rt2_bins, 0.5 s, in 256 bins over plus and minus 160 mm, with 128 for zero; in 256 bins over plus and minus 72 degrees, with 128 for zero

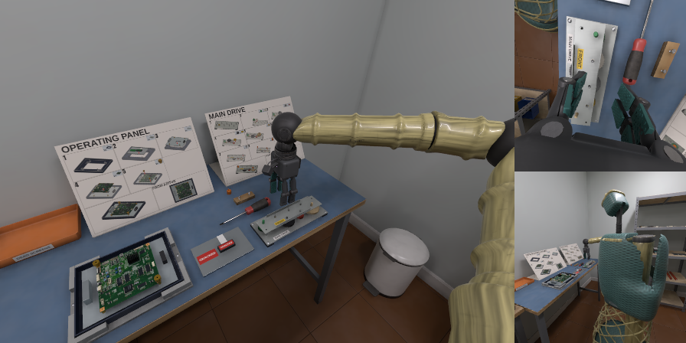R 650 -300 106, 0 0 -100, 100 10 0, 56. Base. Head -20 35. Camera 133 -29 605, 77 -27 -58, -33 -94 0

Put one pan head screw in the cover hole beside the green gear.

0 191 160 130 128 128 92 128 128 128 128 128 128
